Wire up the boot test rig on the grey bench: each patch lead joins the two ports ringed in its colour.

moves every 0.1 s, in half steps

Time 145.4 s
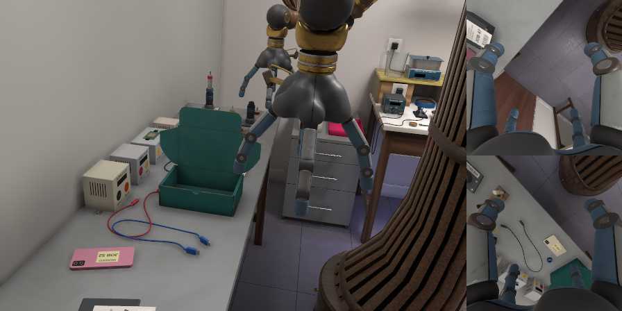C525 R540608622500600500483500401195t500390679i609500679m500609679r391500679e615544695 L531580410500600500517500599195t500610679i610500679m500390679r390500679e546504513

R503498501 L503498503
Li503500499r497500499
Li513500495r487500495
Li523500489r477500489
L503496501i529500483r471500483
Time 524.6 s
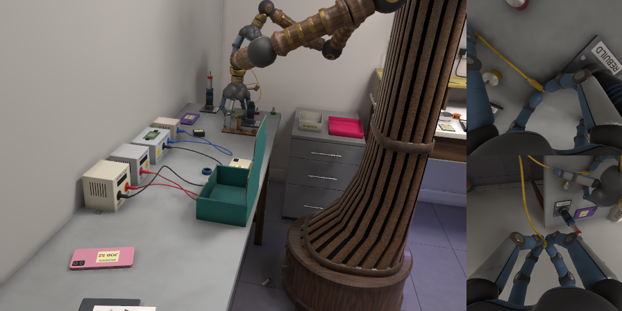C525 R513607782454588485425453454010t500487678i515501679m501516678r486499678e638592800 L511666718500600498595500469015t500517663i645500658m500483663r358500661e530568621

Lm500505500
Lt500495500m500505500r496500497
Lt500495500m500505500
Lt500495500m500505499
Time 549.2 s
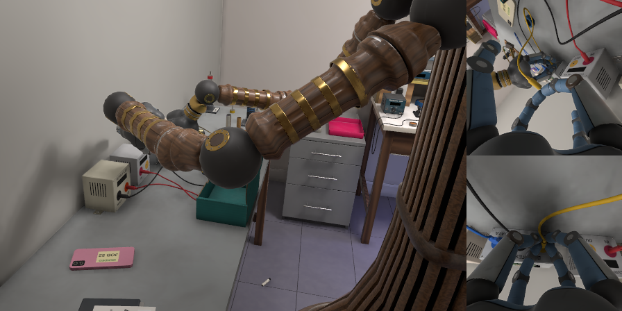C525 R445655590446584512432465436012t500482679i518500679m502514677r487493678e583605608 L444624549516557580489582444000t500506662i615500677m500491663r384500677e501577414

Rt500499499i501501499m500503500r497501499
Rt500494500i507500500m499510501r489504500
Rm498512502r486505501
R497500503499498498500i505500500m497514502r484506502
Ri502500500m496511502r482507505
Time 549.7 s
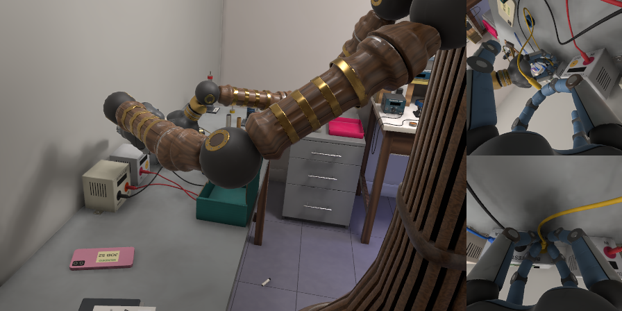C525 R445655590447584511432465436025t500477679i524500679m502521677r486493673e583605608 L444624549516557580489582444000t500506662i615500677m500491663r384500677e501577414

Rm496510503r480507507
Rm495510504r479508508
R493496505r477509509
Rm495509505r476510510
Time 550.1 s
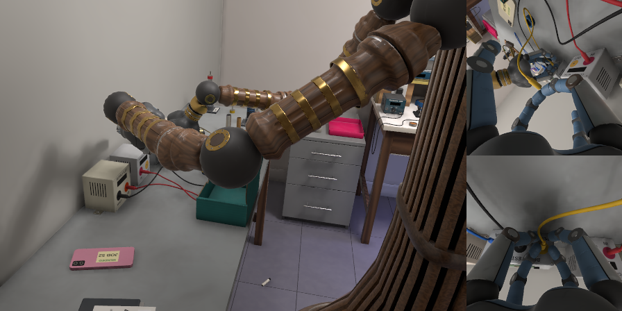C525 R446656590447584511432465436028t500476679i524500679m501524677r484495674e584605608 L444624549516557580489582444000t500506662i615500677m500491663r384500677e501577414

Rm495510505r474511510
Rr473512510
R492490506r473513509
R493480505m496509505r472514509
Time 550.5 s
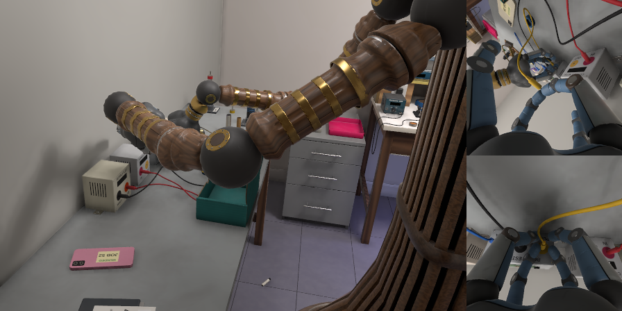C525 R446655590447584511431465436030t500476679i524500679m500525679r480495677e584606608 L444624549516557580489582444000t500506662i615500677m500491663r384500677e501577414

R495454504r472515508
R495420504m495508504r473516508e476472532
R495412504m495507502r475515506
R494424502m495505502r478514506
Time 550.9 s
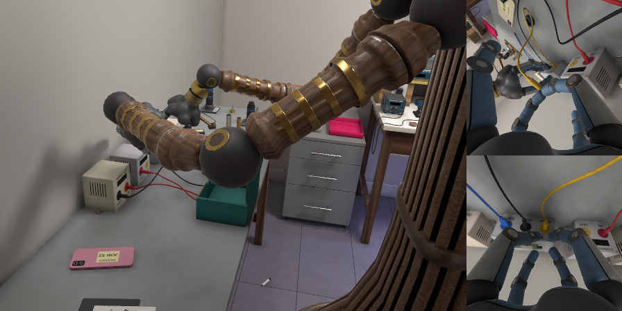C525 R445640590447584511432465436036t500476679i524500679m496532682r456510684e582602612 L444624549516557580489582444000t500506662i615500677m500491663r384500677e501577414

R501454497m501496498r509495497
R504476498m503492497r520490495
Rm504493497r520490494
Rm502496498
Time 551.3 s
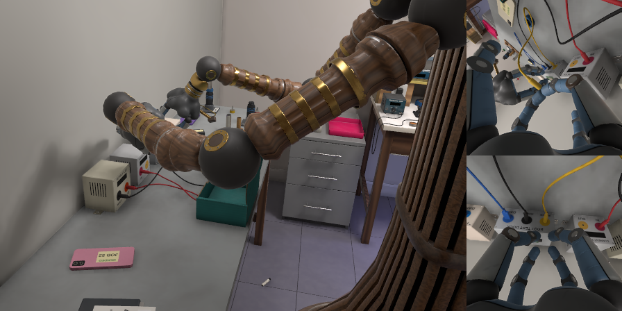C525 R446636590447584511432466435030t500476679i524500679m499526679r472502680e580600614 L444624549516557580489582444000t500506662i615500677m500491663r384500677e501577414

Rm501498499r505498498
hold
hold
R501508497500502500500
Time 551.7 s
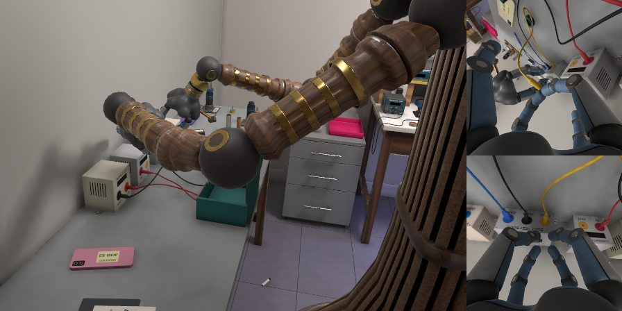C525 R446636590447584511432465435029t500476679i524500679m500525679r475500679e580600614 L444624549516557580489582444000t500506662i615500677m500491663r384500677e501577414

R504522498497504499500
R504540498495506498500
R504552498495508498500
R503556497495508498500
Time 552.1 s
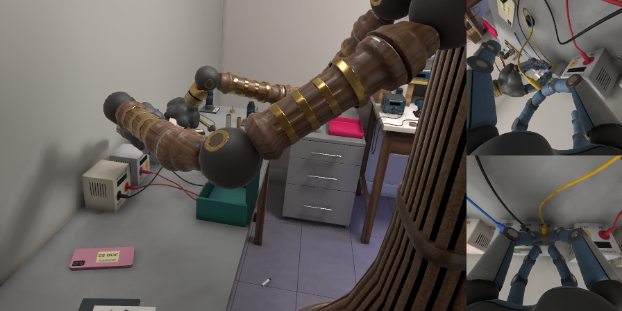C525 R446646590449586510428464440029t500476679i524500679m500525679r476500678e581603610 L444624549516557580489582444000t500506662i615500677m500491663r384500677e501577414

R506552498497506497500e501508487
R504538498497504499500
R502524499
R500518500r497501502
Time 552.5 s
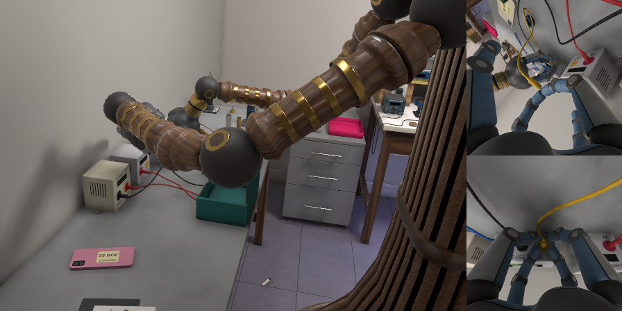C525 R447654590450586510426464443028t500476679i524500679m500524678r478499678e583605608 L444624549516557580489582444000t500506662i615500677m500491663r384500677e501577414

R499512503
Rr496502502
Rm499501501r496502502
hold
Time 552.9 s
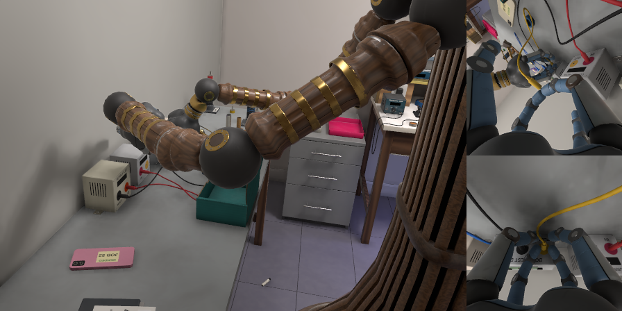C525 R447655590450586510426464443028t500476679i524500679m501524679r478499678e583606607 L444624549516557580489582444000t500506662i615500677m500491663r384500677e501577414

Rr495503502
hold
Rt500502500i498500500m499497500r500502501
Rt500505500i496500500m499494500r504501501
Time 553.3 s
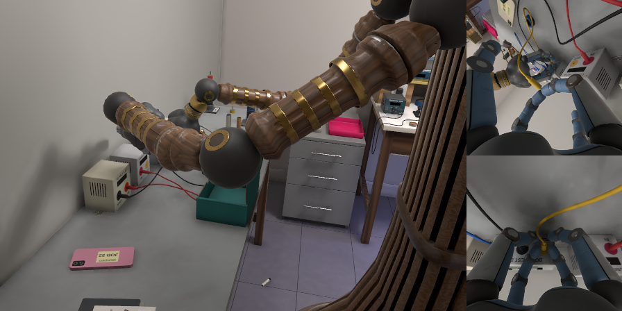C525 R447655590450586510426464443027t500477679i524500679m501523679r478499679e583606607 L444624549516557580489582444000t500506662i615500677m500491663r384500677e501577414

Ri495500500r504501500
Rt500505500i495500500m499494500r506501500
Rt500505500i495500500m500494499r506501499
Rt500505500i495500500m500499499r501501500
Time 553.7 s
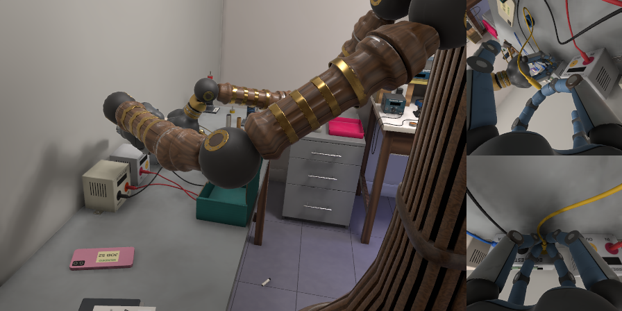C525 R446655590450586510426464443015t500483679i518500679m501518680r482499680e583606607 L444624549516557580489582444000t500506662i615500677m500491663r384500677e501577414

Rt500505500i495500500
Rt500505500i495500500m499500499
Rt500506499i494500499
Rt500506499i499500499
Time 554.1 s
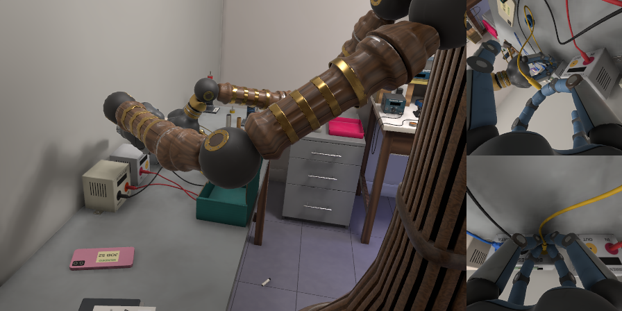C525 R447655590450586510426464443013t500487680i514501680m501519679r482500680e583606607 L444624549516557580489582444000t500506662i615500677m500491663r384500677e501577414

Rt500507496i491500495m499491496r509500496
Rt500519488i474499483m499474484r526500484
Rt500528480i460499470m499460471r540500471
Rt500531476i457499464m499457465r542500465
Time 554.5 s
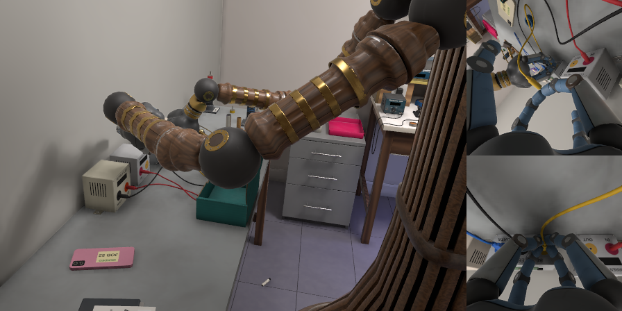C525 R446655590450586510426464443007t500490678i512501678m501516678r486499678e583606607 L444624549516557580489582444000t500506662i615500677m500491663r384500677e501577414

Rt500530477i458499465m499458466r541501466
Rm499459467
Rr540501467
hold
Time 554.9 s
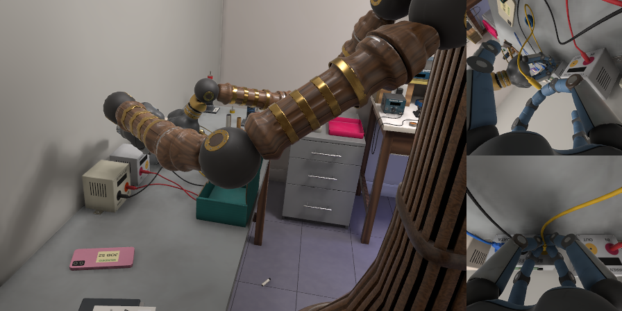C525 R446655590450586510426464443006t500490678i511501678m502516678r486499678e583606607 L444624549516557580489582444000t500506662i615500677m500491663r384500677e501577414

hold
R501496497
R497496499
R493498499
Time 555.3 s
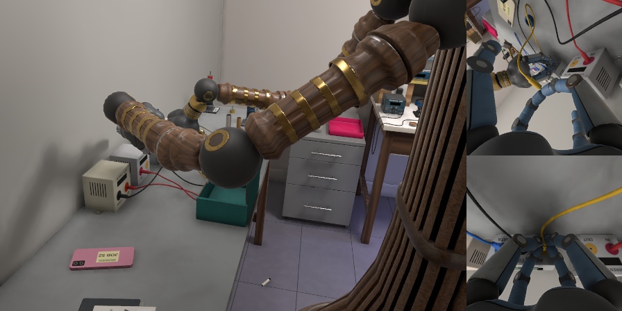C525 R446655590450586510426464443006t500490678i511501678m502516678r486499677e583606607 L444624549516557580489582444000t500506662i615500677m500491663r384500677e501577414

R489498500
R486498502
R484498502
R483500505
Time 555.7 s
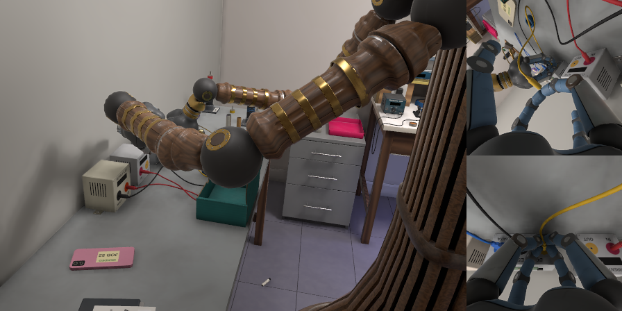C525 R446655590451586510426464443006t500489679i512499678m503515677r487497677e581605608 L445623550516557580489582444000t500506662i615500677m500491663r384500677e501577414

R483498505
R483498505
R482498503
hold
R482500503
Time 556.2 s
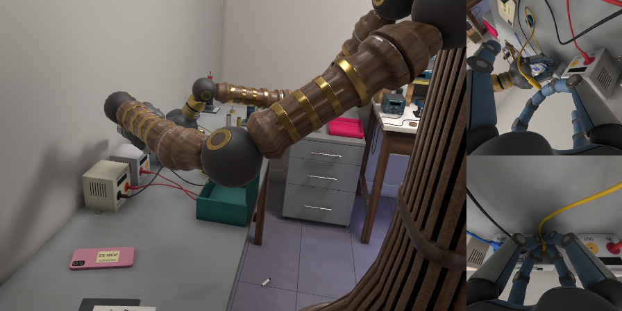C525 R445655590451587510426465443006t500488679i512497678m503513677r487496677e581604608 L445623549516557580489582444000t500506662i615500677m500491663r384500677e501576414

R482502503
hold
R483502505
R483500505
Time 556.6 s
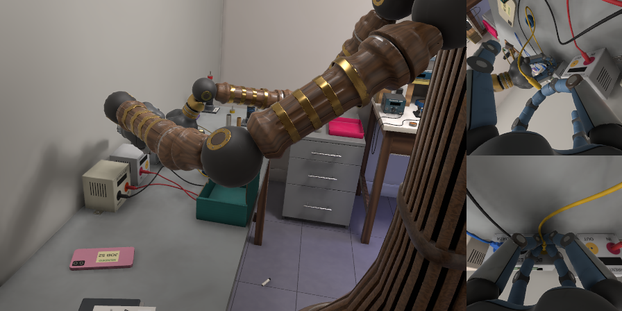C525 R445655590451586510426464443006t500488679i512497678m503513676r487496677e580604608 L445623549516557580489582444000t500506662i615500677m500491663r384500677e501576414

hold
R488498503
R492498501
R496498500
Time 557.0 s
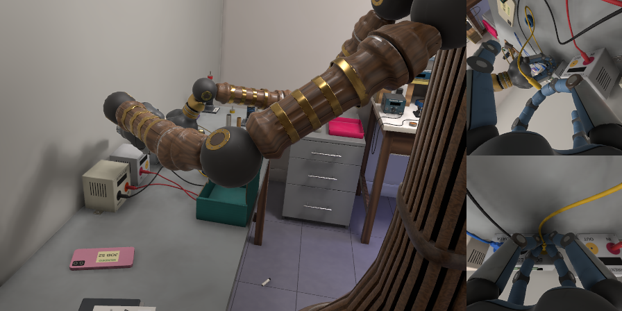C525 R445655590451586510426464443006t500488679i512498678m503513677r487496677e581605607 L444624549516557580489582444000t500506662i615500677m500491663r384500677e501577414

R499496498
R499496498
hold
hold
Rm497462469
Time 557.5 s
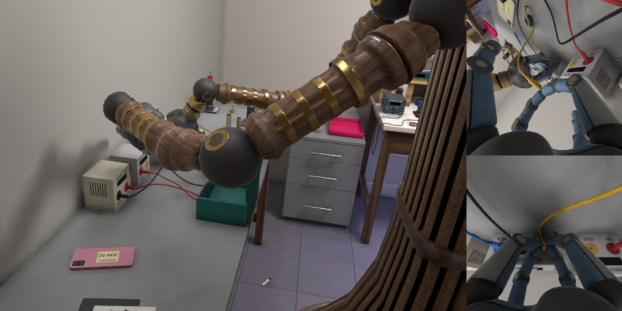C525 R446655590450586510426464443006t500488679i512498678m503514677r487497677e582605607 L444624549516557580489582444000t500506662i615500677m500491663r384500677e501577414

Rt500527480i463502471m497466474r535503473
Rt500511491i483502487m497484489r517503488
Rt500493498i505502498m497504499r496503499
Rt500488501i512502501m498510502r490503502
Rt500487501i514502502m497512503r488504502
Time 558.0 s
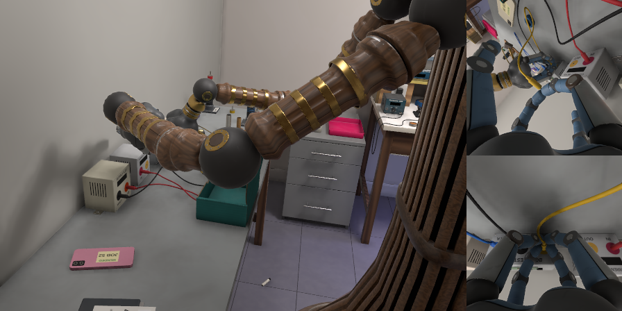C525 R445655590450586510427464443013t500483677i516499677m503515676r484496676e582605607 L444624549516557580489582444000t500506662i615500677m500491663r384500677e501577414

Rm496513504r487505504
Rt500498500i504500501m496513504r488506503
Rm495511503r488507504
Ri499500500m495509503r487508504
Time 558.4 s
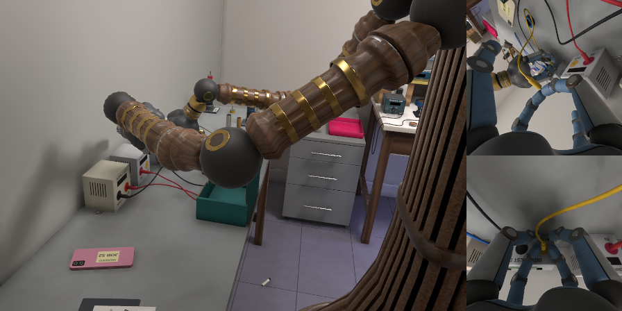C525 R446655590450586510426464443029t500475679i525500679m502523678r480497676e582606607 L444624549516557580489582444000t500506662i615500677m500491663r384500677e501577414

Ri499500500r487508505
Rm494508503r486508505
Rm494508503r485509505
Rm494508503r485509505
Rr484510506
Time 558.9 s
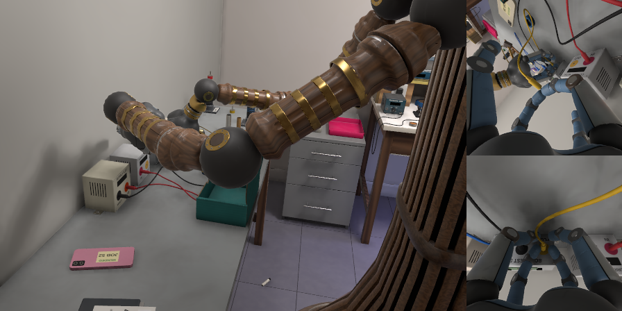C525 R446655590450586510426464443029t500475679i525500679m501524678r479498677e583606607 L444624549516557580489582444000t500506662i615500677m500491663r384500677e501577414

R495490504m494508503
R499478503r484511506
R499452503m494507503r484511505e482480520
R499420503e474472530
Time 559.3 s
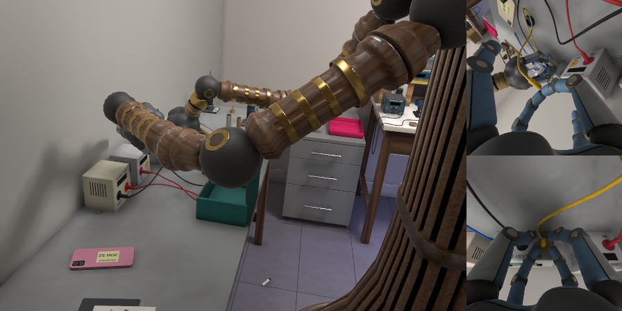C525 R447651590450586510426464443032t500475679i525500679m500527679r474500680e583605608 L444624549516557580489582444000t500506662i615500677m500491663r384500677e501576414

R499414503t500501500m494505502r488509503
R500430500m496503501
R503456497m503495498r507495498
R504480498m505494498r512492497
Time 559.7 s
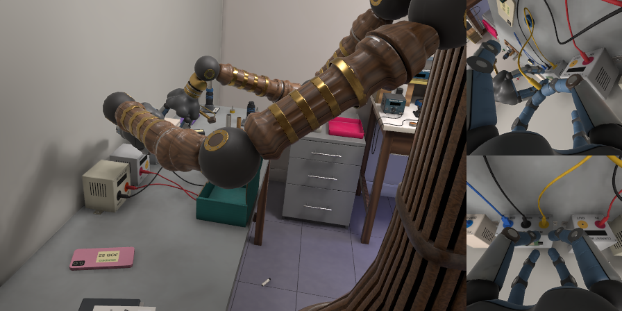C525 R446636590450586510426464443035t500476679i525500679m495530681r464508683e579601612 L444624549516557580489582444000t500506662i615500677m500491663r384500677e501577414

Rm505494498r511492496
Rr507496498
hold
hold
